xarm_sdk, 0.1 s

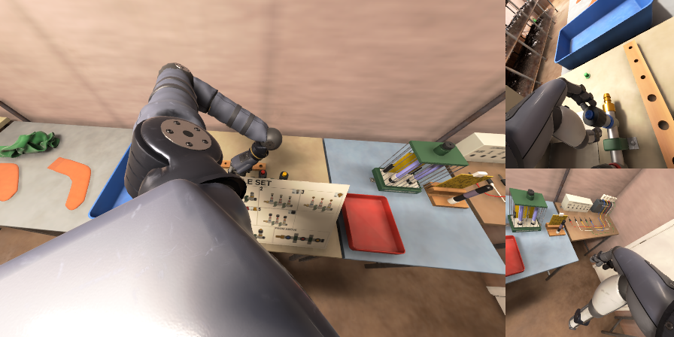R 476 -354 537, 0 0 -100, 100 0 0, 96, tips 15 -12 123, 21 106 124, 4 106 125, -13 107 122, -28 104 102. L 252 388 125, 0 0 -100, 93 -37 0, 36, tips 13 -20 124, 25 -71 126, 6 -71 126, -10 -43 56, -22 -42 51. Base. Head 57 58. Camera 88 57 734, 29 44 -85, 83 -55 0
right.set_servo_cartesian([475.8, -354.5, 537.2, -180.0, 0.0, 90.0])
right.set_gripper_position(850)
right.move_thumb(14.9, -12.1, 123.1)
right.move_index(21.1, 105.7, 124.2)
right.move_middle(3.9, 106.3, 125.3)
right.move_ring(-12.5, 106.7, 121.6)
right.move_little(-28.2, 104.4, 102.2)
left.set_servo_cartesian([252.1, 388.0, 124.7, 179.9, -0.4, 68.1])
left.set_gripper_position(321)
left.move_thumb(13.1, -20.0, 124.1)
left.move_index(24.6, -71.1, 125.7)
left.move_middle(5.7, -71.5, 125.6)
left.move_ring(-10.1, -43.3, 55.8)
left.move_little(-21.9, -41.7, 51.1)
base.move(0.0, 0.0, 0.0)
head.move(56.6, 58.1)

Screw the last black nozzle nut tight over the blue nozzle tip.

right.set_servo_cartesian([475.5, -354.2, 537.4, -180.0, 0.0, 90.0])
right.move_thumb(14.9, -12.0, 123.1)
left.set_servo_cartesian([250.7, 388.9, 124.6, 180.1, -0.1, 93.7])
left.set_gripper_position(326)
left.move_thumb(13.3, -19.9, 124.2)
left.move_index(24.5, -70.7, 125.7)
left.move_middle(5.7, -71.0, 125.4)
left.move_ring(-10.3, -43.6, 55.6)
left.move_little(-21.3, -41.0, 51.2)
